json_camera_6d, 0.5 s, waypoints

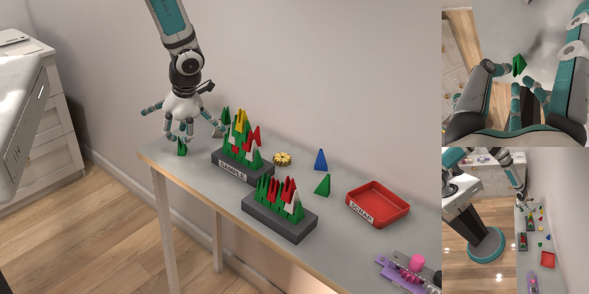R -111 -39 1059, -13 67 73, -14 71 -69, 29, tips 0 -23 147, 111 -36 131, 13 18 146, -13 18 147, -113 -37 129. Base. Camera 652, -2 -82 -58
{"arm": {"position": [-0.111, -0.039, 1.059], "rotation": [0.981, 0.196, -0.003, -0.145, 0.714, -0.686], "gripper": 0.029, "thumb": [0.000, -0.023, 0.147], "index": [0.111, -0.036, 0.131], "middle": [0.013, 0.018, 0.146], "ring": [-0.013, 0.018, 0.147], "little": [-0.113, -0.037, 0.129]}, "base": [0.000, 0.000, 0.000]}

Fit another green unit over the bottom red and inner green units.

{"arm": {"position": [-0.111, -0.018, 1.075], "rotation": [0.981, 0.195, -0.003, -0.145, 0.714, -0.685], "gripper": 0.030, "thumb": [0.000, -0.024, 0.147], "index": [0.113, -0.037, 0.129], "middle": [0.013, 0.018, 0.147], "ring": [-0.013, 0.018, 0.147], "little": [-0.112, -0.036, 0.129]}, "base": [0.000, 0.000, 0.000]}
